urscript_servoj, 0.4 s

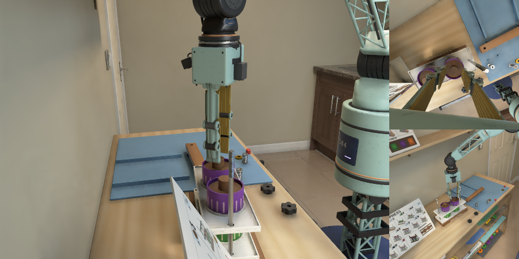R joints -29 40 88 0 52 64, 782 406 196, 1 0 -100, -58 -81 0, 52. Torso joints 155. Camera 957 1107 486, -16 -93 -32, -98 17 -3
servoj([-0.4975, 0.7050, 1.5312, -0.0086, 0.8996, 1.1214])
rq_move(180)
set_torso([0.155])

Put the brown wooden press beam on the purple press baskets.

servoj([-0.4852, 0.6089, 1.6737, -0.0034, 0.8571, 1.1977])
rq_move(176)
